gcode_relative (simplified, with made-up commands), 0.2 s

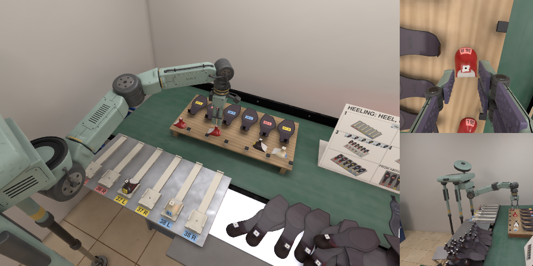R 859 -99 145, 0 0 -100, -91 -42 0, 32. Base. Camera 242 -524 783, 54 46 -70, 68 -74 3

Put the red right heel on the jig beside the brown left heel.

G91 G1 X0.0 Y0.7 Z0.2 A0.3 B0.1 C0.3 S32.2
